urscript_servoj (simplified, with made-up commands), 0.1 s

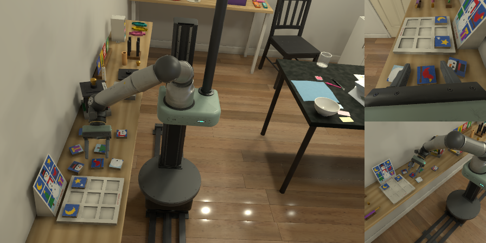R joints 8 56 -59 119 -65 -85 -137, 476 -333 894, 81 11 -57, 13 -99 0, 66. Torso joints 494. Base. Camera 1343 -91 1799, -78 7 -63, 1 100 10
servoj([0.1379, 0.9692, -1.0354, 2.0831, -1.1313, -1.4834, -2.3894])
rq_move(101)
set_torso([0.494])
set_base([0.000, 0.000, 0.0000])

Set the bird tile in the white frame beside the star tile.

servoj([0.1409, 0.9750, -1.0300, 2.0821, -1.1259, -1.4836, -2.3935])
